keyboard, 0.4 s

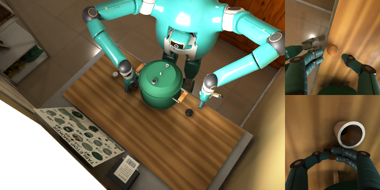R -130 1204 622, 10 99 -1, 56 -5 82, 5, tips 0 -13 129, 12 5 129, -12 14 132. L 259 1153 493, -1 100 1, -42 0 -91, 46, tips 0 32 145, 12 -31 146, -12 -31 147. Base. Camera 2087, -6 90 42, 100 6 0

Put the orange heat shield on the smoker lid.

R> a20 r71 s8 x5 thumb 0 -1 1
